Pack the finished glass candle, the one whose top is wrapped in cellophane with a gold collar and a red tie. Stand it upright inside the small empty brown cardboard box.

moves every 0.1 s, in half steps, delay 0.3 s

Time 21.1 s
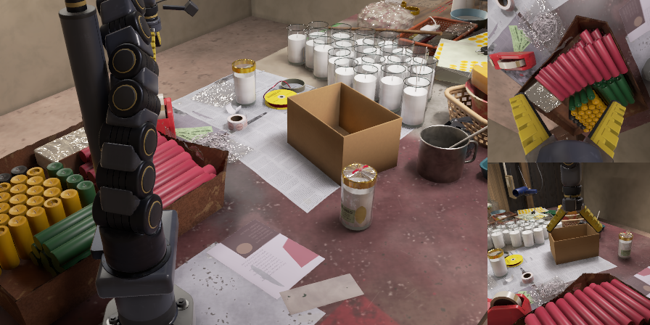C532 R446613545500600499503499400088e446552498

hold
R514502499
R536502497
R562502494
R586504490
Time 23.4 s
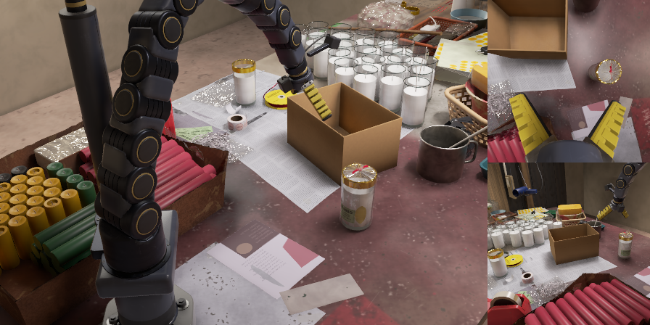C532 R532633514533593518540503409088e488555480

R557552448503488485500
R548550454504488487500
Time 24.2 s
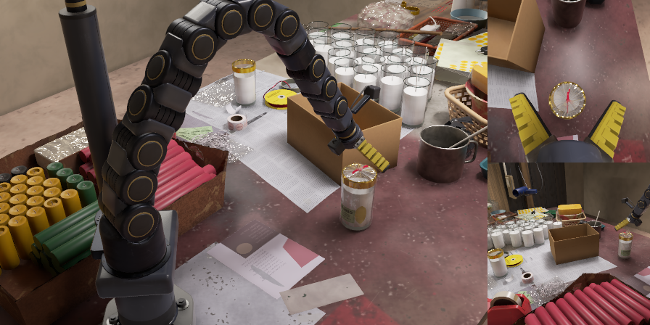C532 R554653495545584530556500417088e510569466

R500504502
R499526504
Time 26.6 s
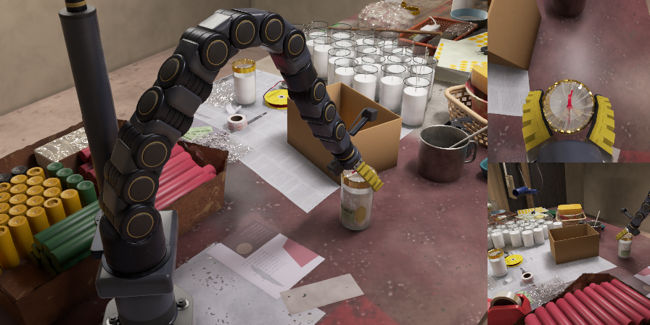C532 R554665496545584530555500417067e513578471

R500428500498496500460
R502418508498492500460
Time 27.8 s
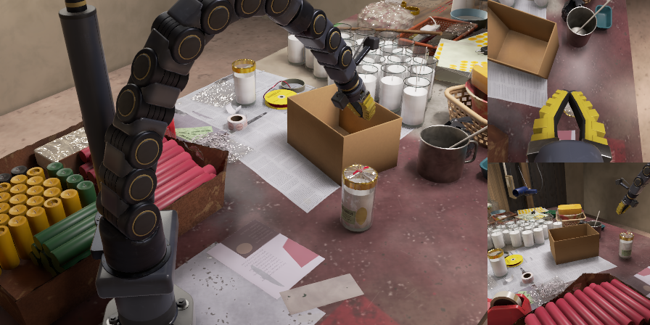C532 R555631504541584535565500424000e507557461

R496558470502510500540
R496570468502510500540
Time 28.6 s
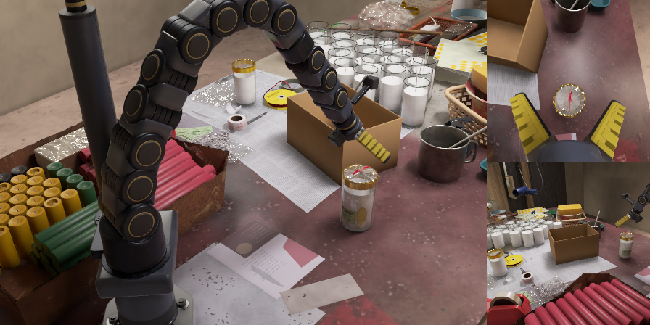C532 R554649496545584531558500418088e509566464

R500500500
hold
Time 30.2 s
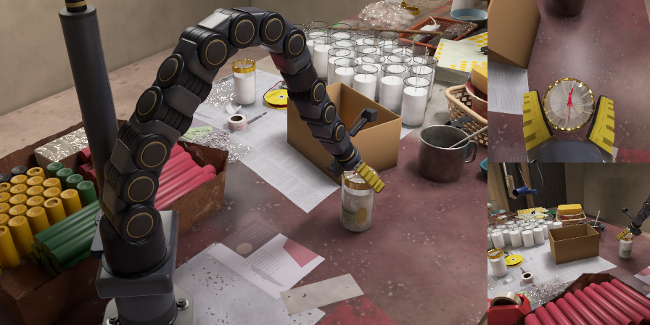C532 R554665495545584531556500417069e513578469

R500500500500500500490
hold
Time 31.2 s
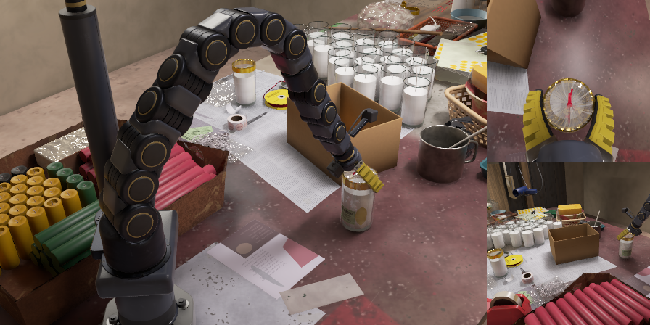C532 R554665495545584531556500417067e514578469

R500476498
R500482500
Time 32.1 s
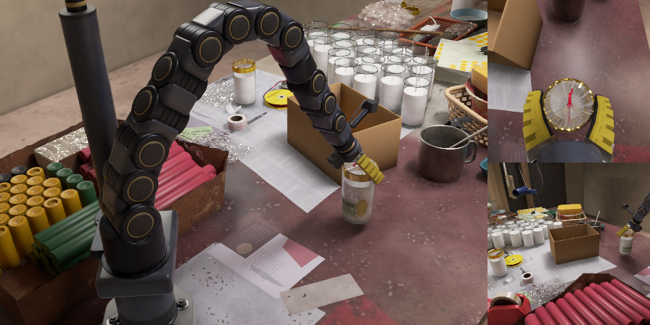C532 R554660495545584531556500417067e512574468

R500444502500498500500
R499432506500496500500
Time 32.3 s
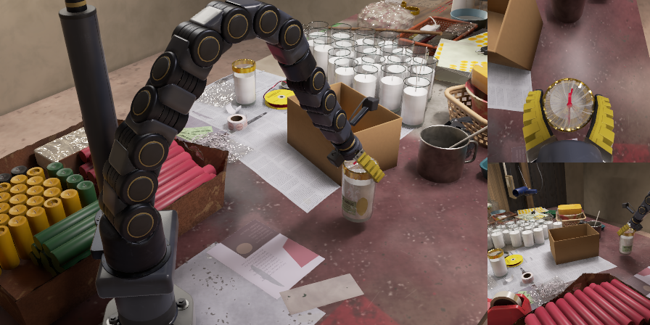C532 R554658495545584531556500417067e512572467

R501424514500492500500
R501420524500490500500
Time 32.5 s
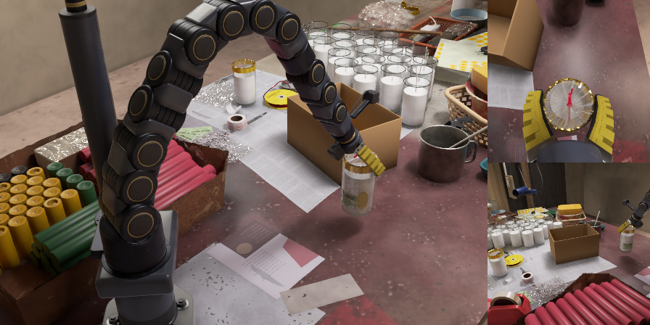C532 R554653495545584531556500417067e510569465

R504424540500490500500
R504434554500490498500
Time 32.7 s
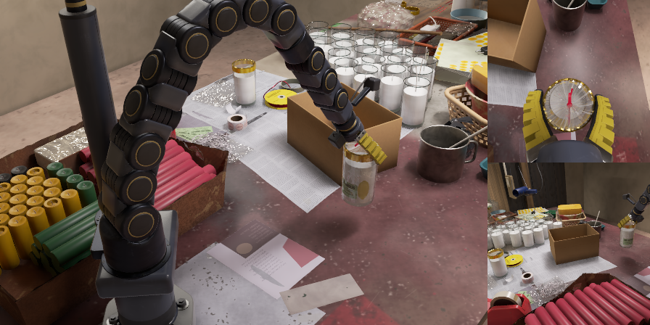C532 R554646495544584531557500418067e509564462

R503452567500488500500
R503464579500488500500
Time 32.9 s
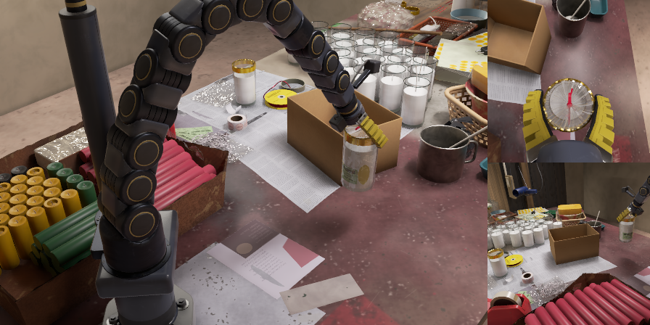C532 R554637498543584533560500420067e507559460

R504478585500490500500
R504486585500490500500
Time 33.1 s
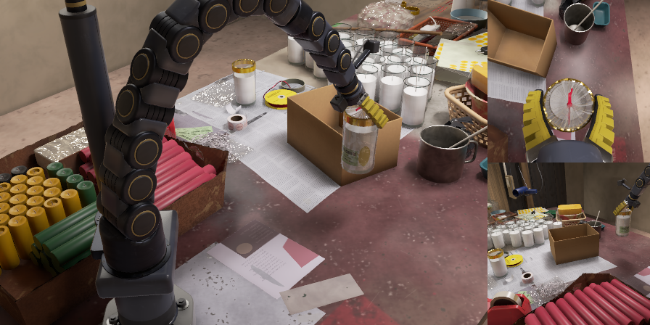C532 R554630504542584534564500423067e506556461

R504492585502490500500
R504494587502488498500
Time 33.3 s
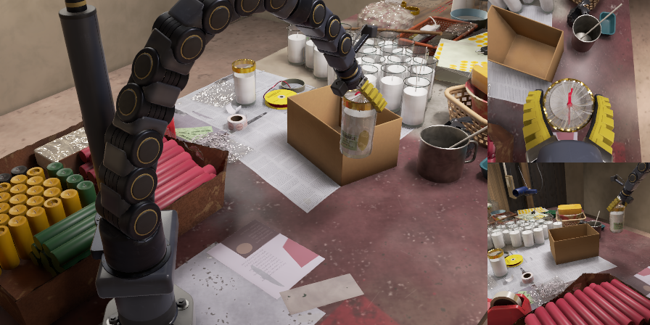C532 R555626513540584536567500426067e506556466

R504498587500488500500
R504496585502490500500
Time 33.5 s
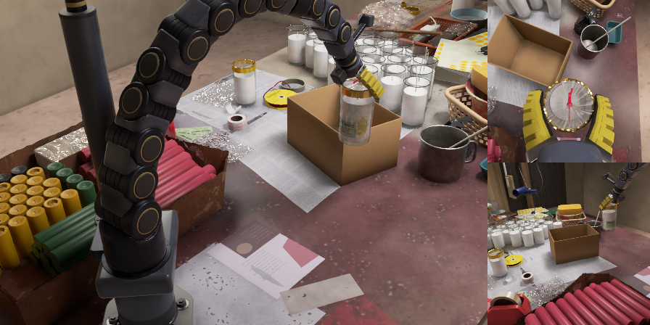C532 R555625522538585537570500429067e507558472

R503498577502490500500
R503498567500492498500
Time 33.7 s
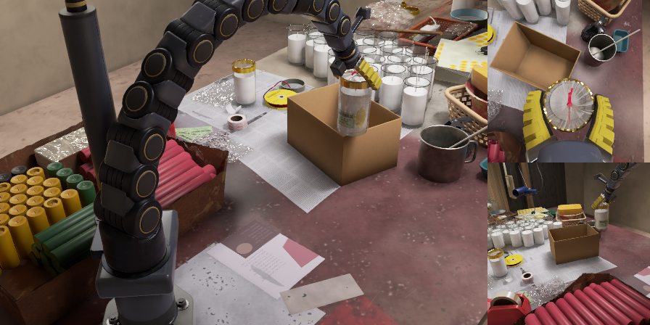C532 R556625532537584539573500432067e507562479

R504496554500494498500
R502498542500494500500
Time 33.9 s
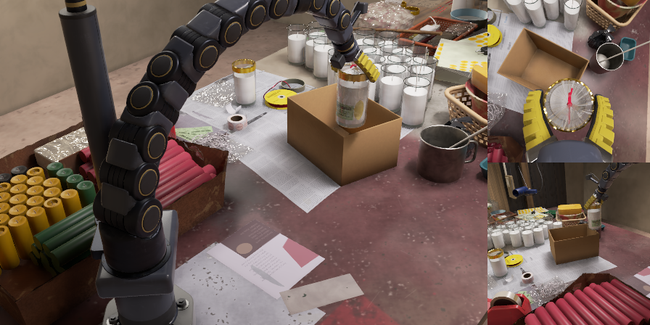C532 R556624541535584541576500435067e508567486

R502500530502496500500
R500498520502498500500
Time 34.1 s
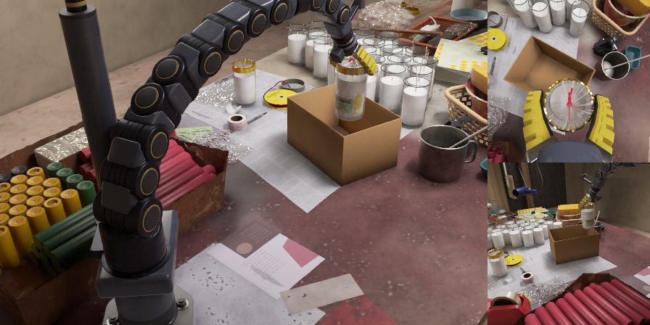C532 R557624549534584542578500437067e508572493

R500498510
hold
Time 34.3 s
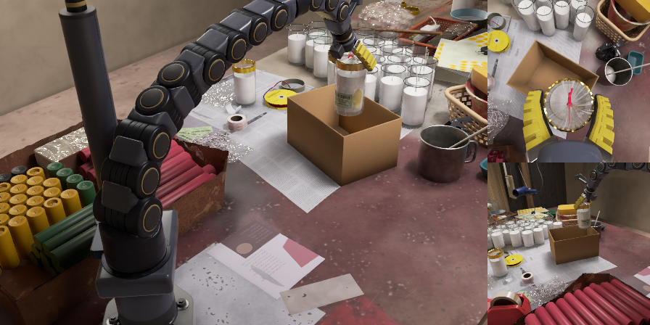C532 R557624554533584542579500439067e508576497

hold
hold
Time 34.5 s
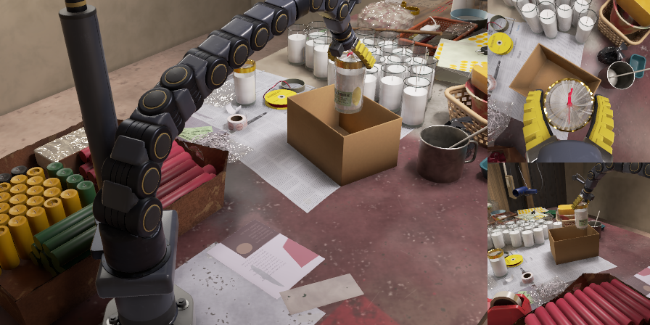C532 R557624556533584543580500440067e508579498

hold
hold
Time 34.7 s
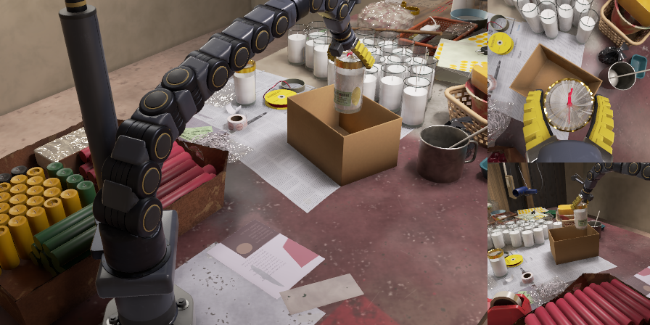C532 R557625557533584543580500440067e509579499

R500522498
R500548498
R500572500500498500500
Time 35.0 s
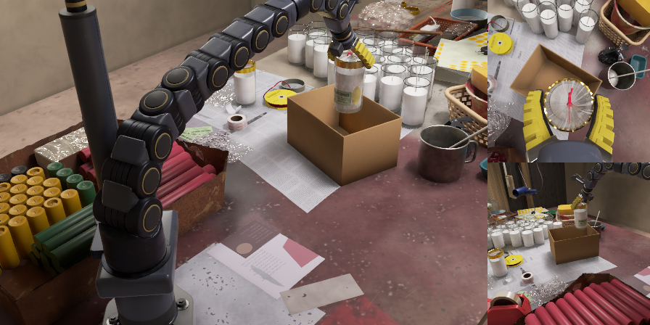C532 R557625557533584543580500440067e509579499

R500586500
R500594500
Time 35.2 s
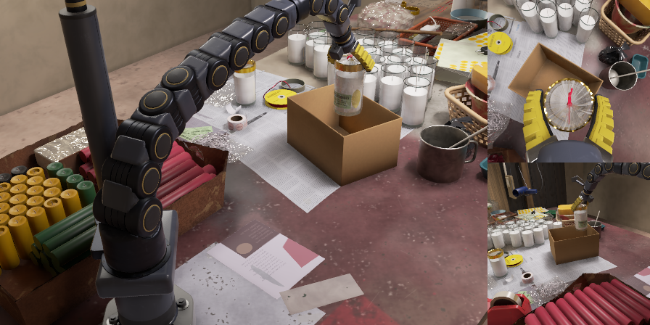C532 R557628557533584543580500440067e509580499

R498592500e502558512
R498580500
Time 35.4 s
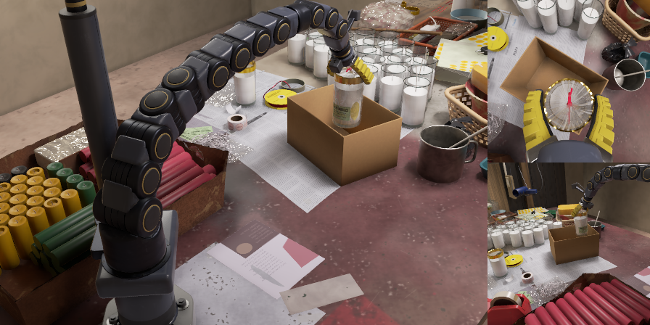C532 R557637557533584544580500440067e509583499

R500568498
R500548498
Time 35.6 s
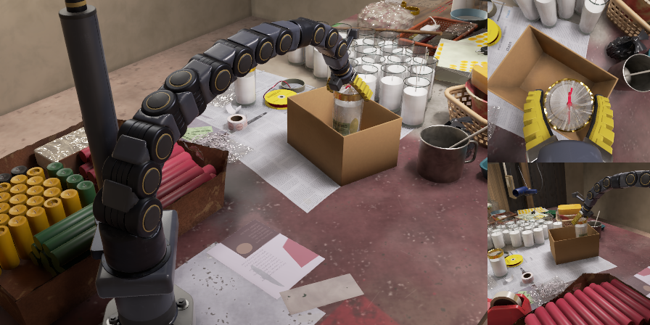C532 R557648557532584544580500440067e510588500

R500532500
R500520500
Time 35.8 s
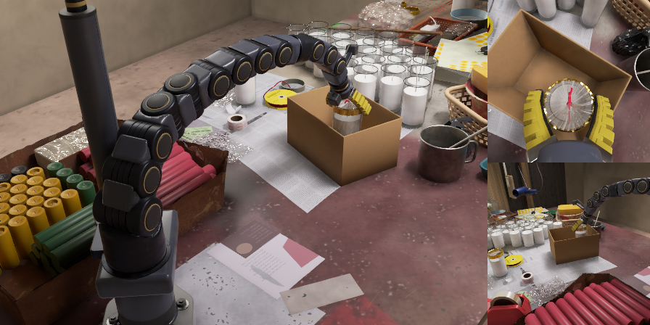C532 R557656557533584544580500440067e510595501

R500512498
hold
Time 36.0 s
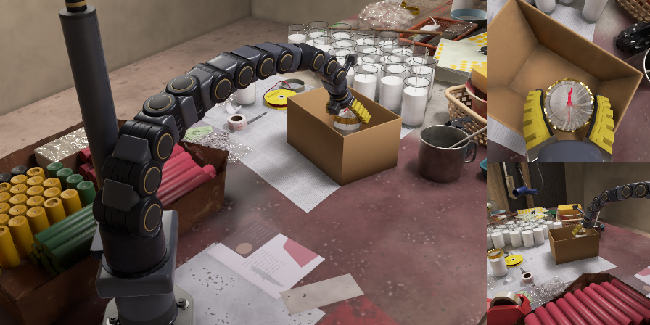C532 R557661557532584544580500440067e511598502

hold
R500506500498500500510
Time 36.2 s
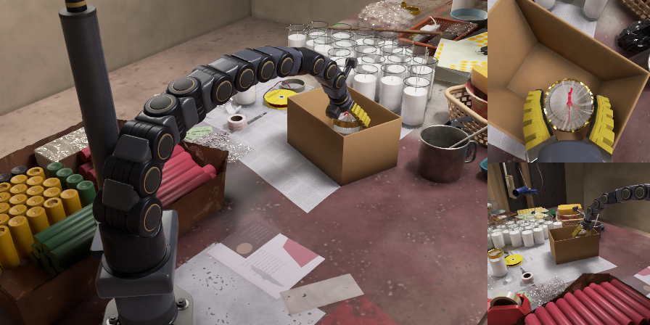C532 R557663557533584544580500440067e511600502

R500506500498500500508
hold
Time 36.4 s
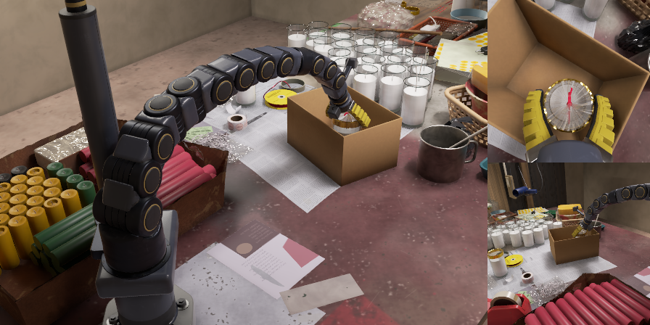C532 R557663557533584544580500440067e511600502

hold
R500490500
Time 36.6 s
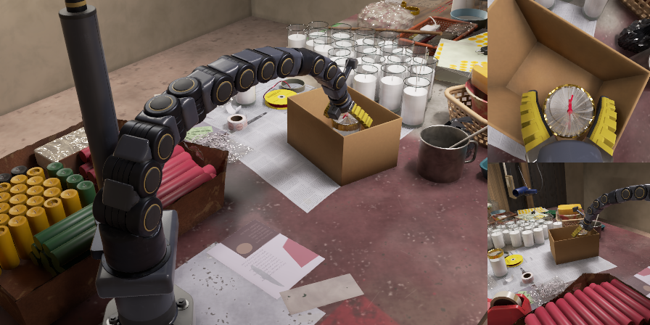C532 R557664557532584544580500440079e511601502

R500474500
R497448496500500500509
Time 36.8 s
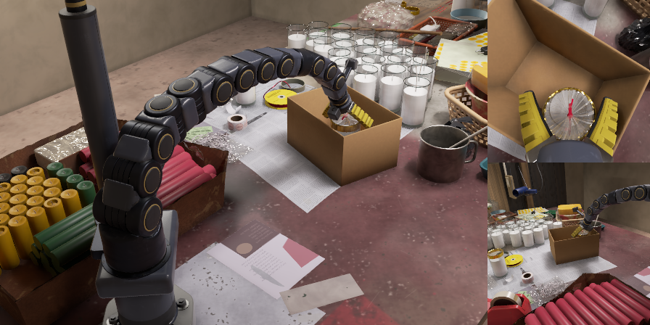C532 R557664557532584543580500440079e511601502

R492420491
R487410486
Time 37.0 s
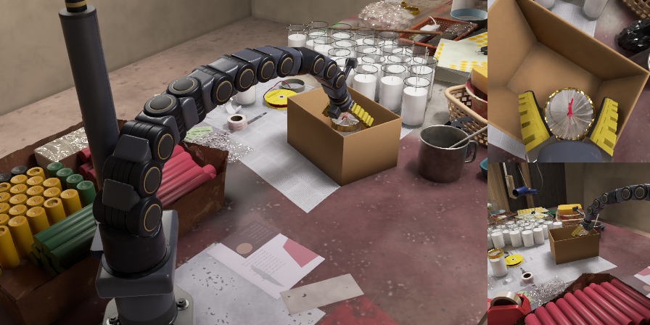C532 R557662557532584543580500440079e511600502

R484420479
R481438477
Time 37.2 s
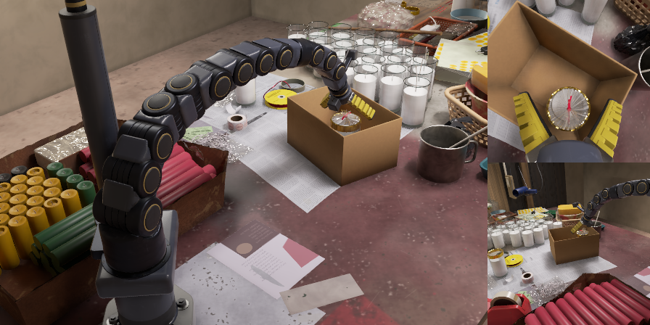C532 R557656556532584544580500441087e511596501

R481462477
R487476484
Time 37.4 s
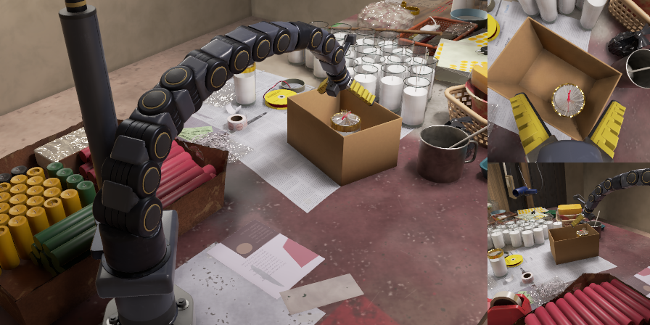C532 R555646554533584544580500441088e509587499

hold
R500496498
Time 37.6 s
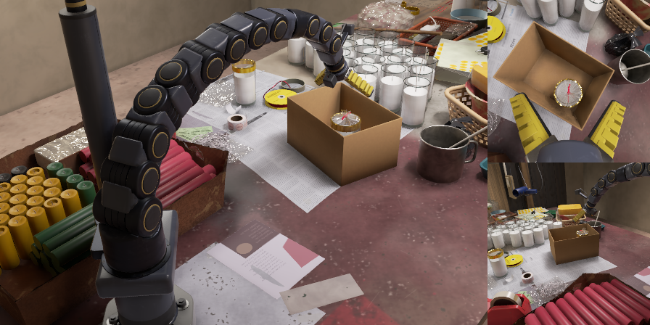C532 R553639552533584544580500441088e508580496

R500498500
hold
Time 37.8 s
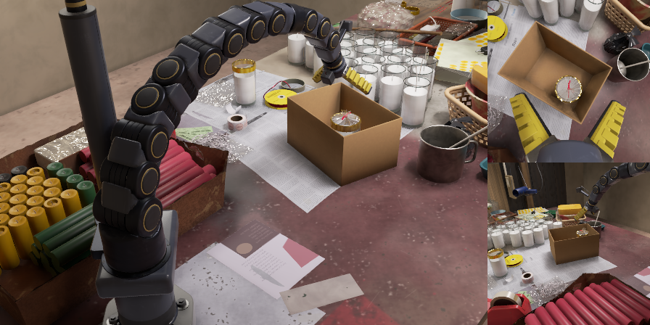C532 R552638550532584543580500441088e507576494

hold
hold
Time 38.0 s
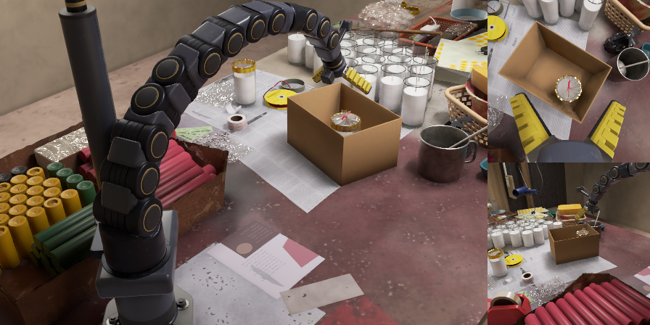C532 R552638550532584543580500441088e507576494

hold
hold
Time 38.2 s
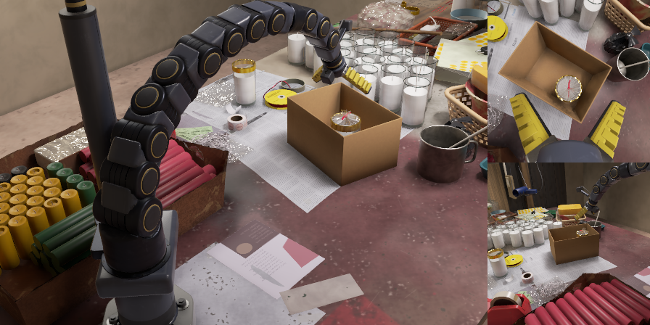C532 R552638550532584543580500441088e507576494

hold
hold
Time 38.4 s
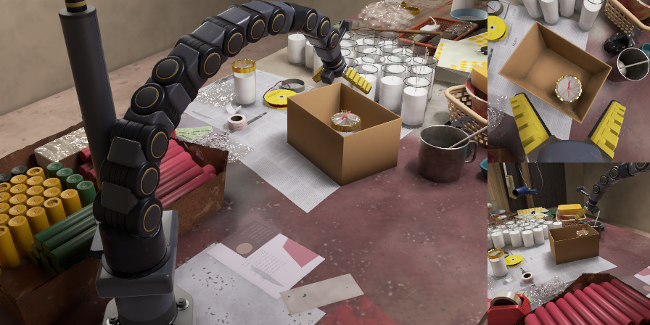C532 R552638550532584543580500441088e507576494

hold
hold
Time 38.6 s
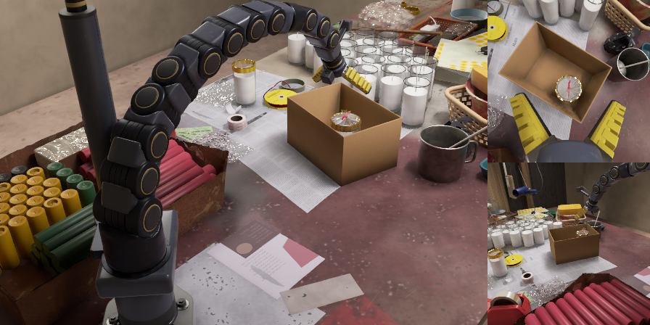C532 R552638550532584543580500441088e507576494

hold
hold
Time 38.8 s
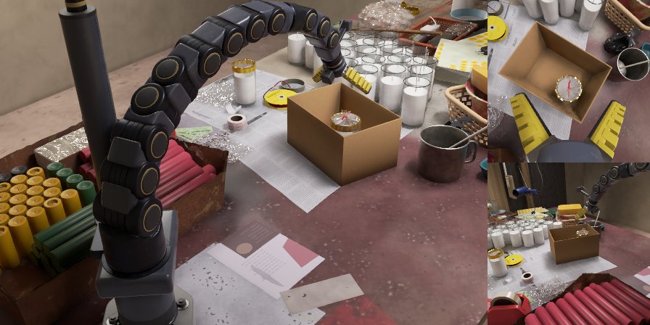C532 R552638550532584543580500441088e507576494

done
